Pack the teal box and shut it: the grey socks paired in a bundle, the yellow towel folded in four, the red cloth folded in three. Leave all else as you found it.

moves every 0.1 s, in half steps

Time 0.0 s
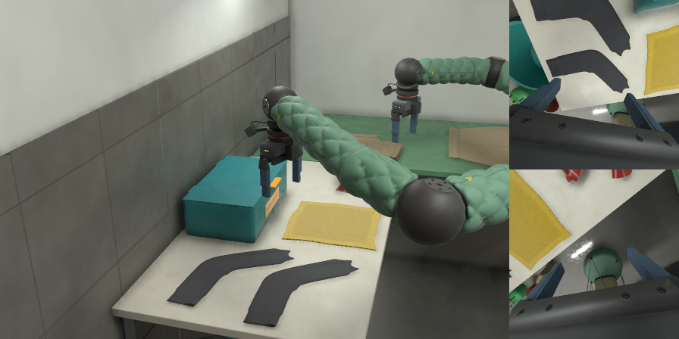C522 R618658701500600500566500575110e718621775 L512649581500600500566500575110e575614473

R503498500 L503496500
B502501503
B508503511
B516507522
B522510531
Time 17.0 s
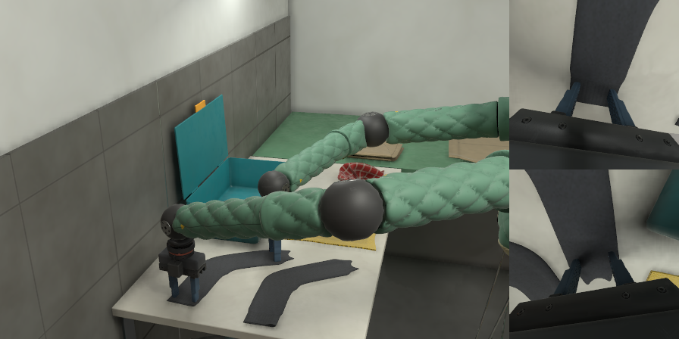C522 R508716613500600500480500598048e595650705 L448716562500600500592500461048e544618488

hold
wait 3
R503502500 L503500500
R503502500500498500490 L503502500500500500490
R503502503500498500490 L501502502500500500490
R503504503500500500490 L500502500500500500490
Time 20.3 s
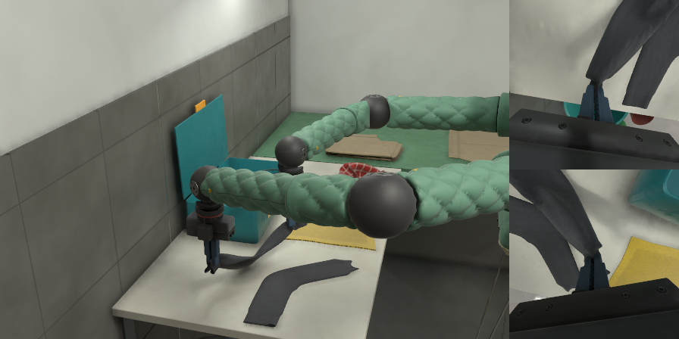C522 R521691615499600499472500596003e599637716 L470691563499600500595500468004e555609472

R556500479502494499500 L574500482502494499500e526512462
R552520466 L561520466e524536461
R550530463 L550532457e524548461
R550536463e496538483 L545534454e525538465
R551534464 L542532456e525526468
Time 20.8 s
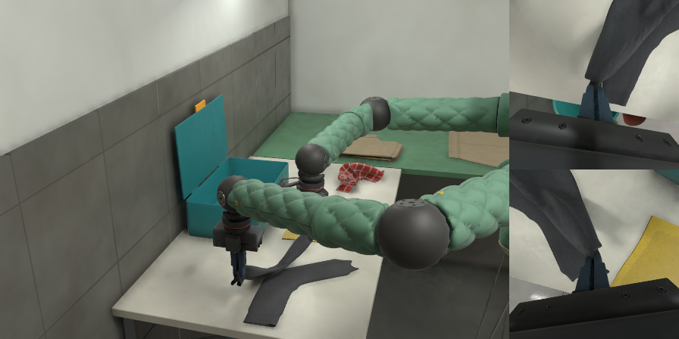C522 R534696606500600500470500595003e599641715 L485696554500600501596500471004e566617458

R548534467 L540532461e523524472
R545534469 L537534460e522522476
R540534473 L533534464e517516483
R539536478 L527536467
R533536483 L522534473
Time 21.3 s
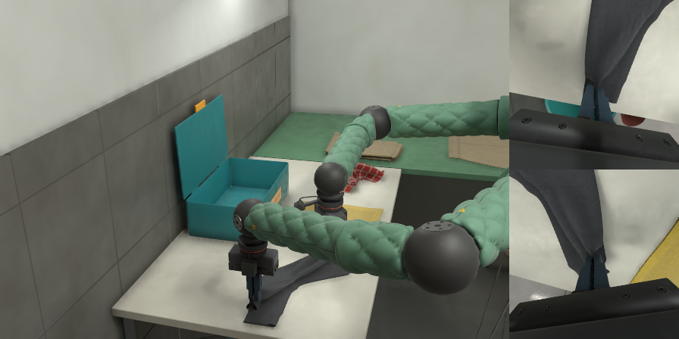C522 R546707598500600500470500595003e598648713 L494707543500600501596500470004e574622449

R525536486 L519536476
R522532489 L516532481
R519528492500500500513 L513528484500500500512
R510514497 L509512492
R506500500500500500530 L504500499500500500529
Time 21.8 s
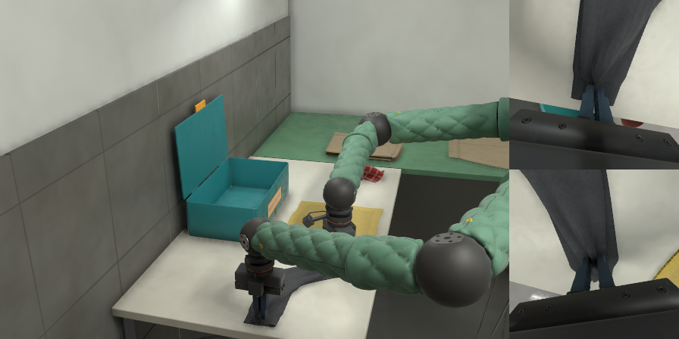C522 R551715595500600500470500595016e599653712 L497715538500600501596500470008e577625446

L501494502
R503494500500500500517 L503492500498500501521
R503494500 L503492500
R503492500
L503494500
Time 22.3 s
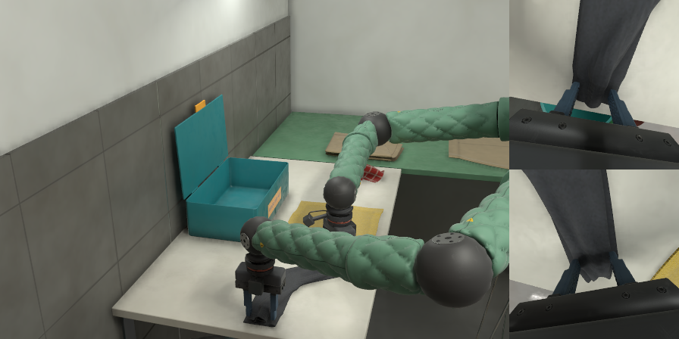C522 R551714595500600500470500595050e599652712 L497714538500600500596500470050e578625446

hold
hold
hold
R501476502 L503474503
R503454503 L504450505500498500500
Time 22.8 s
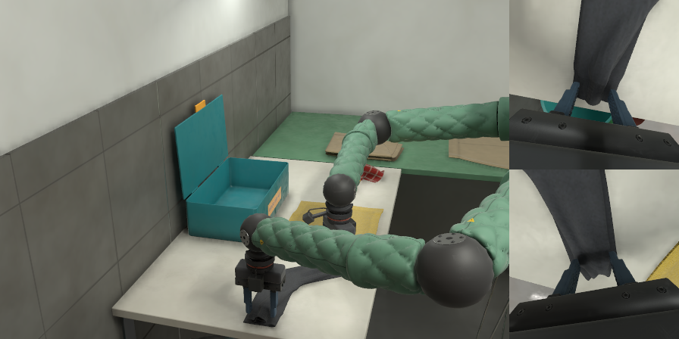C522 R551711595500600500470500595050e599651712 L497711539500600500596500471050e578625445

R506436516498506501500 L507438515500490500500
R511434535498512501500 L511438525500480500504
R515450564500520500500 L516462537499472498500
R520468585500528500500 L517484548500468500506e468480530
R521480592499532498500 L517498551500466500500
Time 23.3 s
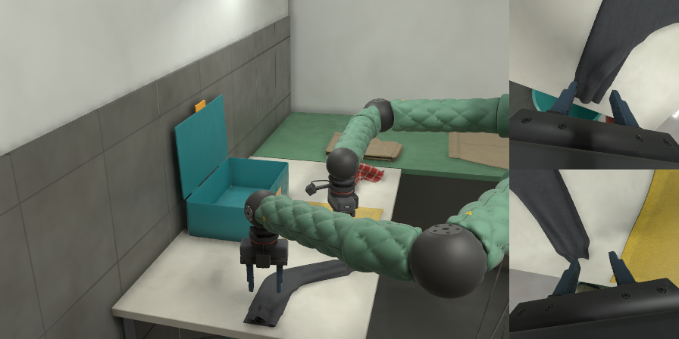C522 R554699611499600500488500599050e604644725 L500701548500600500600500493056e575622448

R523480591499532498503 L517496548500464500503
R523480591502532499500 L521498546500464500500
R524480593502534499500 L521496546500464500500
R523480591500534500500 L519496550502466499500
R523480591500532500500 L519496550502466499505
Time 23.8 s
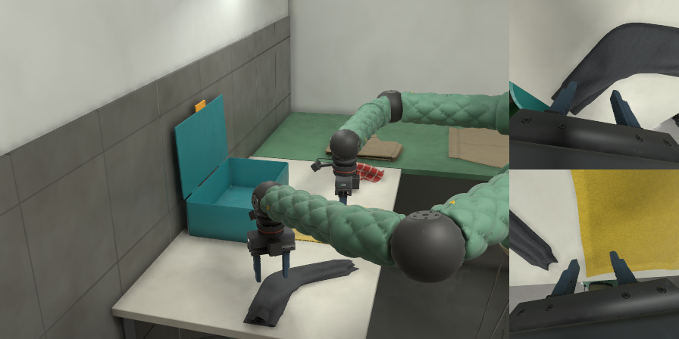C522 R560694636500600499519501598053e618643745 L505701561500600500596500527064e569620454

R523482591502530499500 L517496548500466500500
R522482594502532499500 L517496548500464500500e467484536
R522480594500534500500 L520498548500464500500e466482540
R521480590500532500503 L519496547500466500504
R522482584500530500500 L518496545500468500500
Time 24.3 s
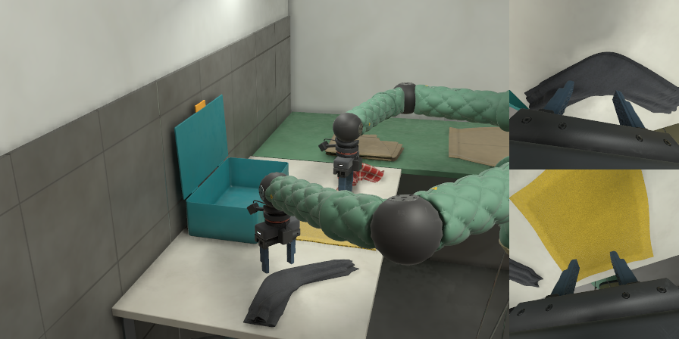C522 R565689661500600500548500588056e636640763 L509701574500600500582500558068e562616462

R519482581500528500500 L516498544500468500500
R516486562500522500500 L513498534500476500500
R512490542502514499500 L510496523501484502500
R508494522502508499500 L508496512501490502500
hold
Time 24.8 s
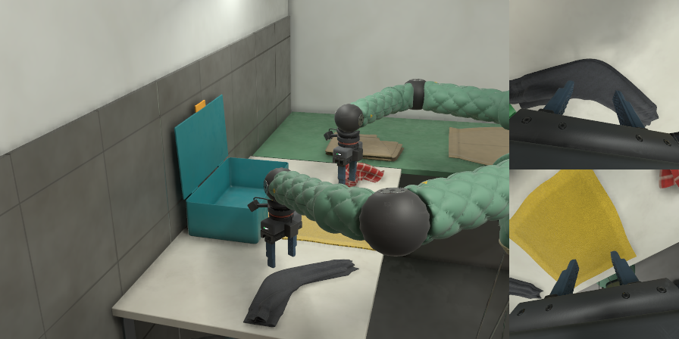C522 R568687674500600500561500579056e648639771 L512702581500600500570500571068e558615467

hold
hold
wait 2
R501498502
hold
hold
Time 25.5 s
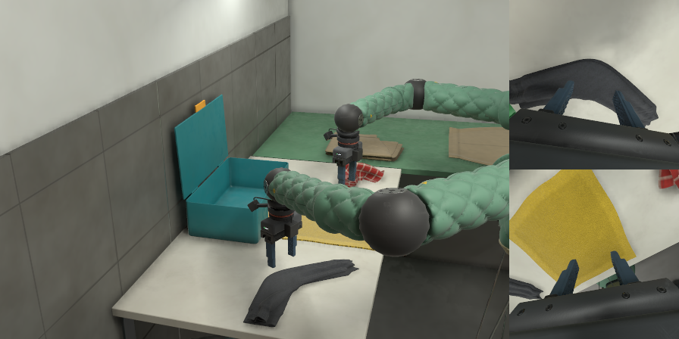C522 R568687674500600500561500579056e648639771 L512702581500600500571500571068e558615467

hold
L503516500
L504538499e484506521
L506552500
L506556500
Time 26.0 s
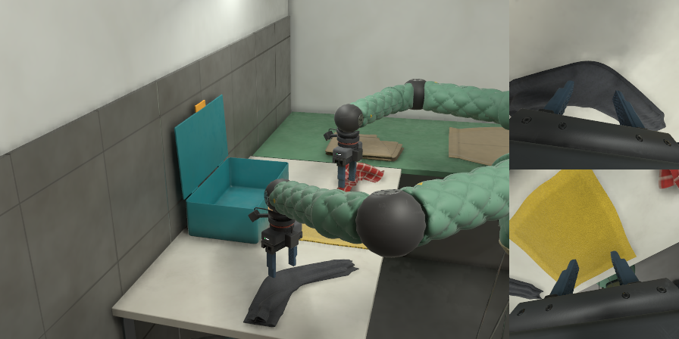C522 R568687674500600500561500579056e648639771 L512711581500600500571500571068e557616468

L504546499
L504528499500500500487
L503510497
L500502497500500500490
L500504497500500500490
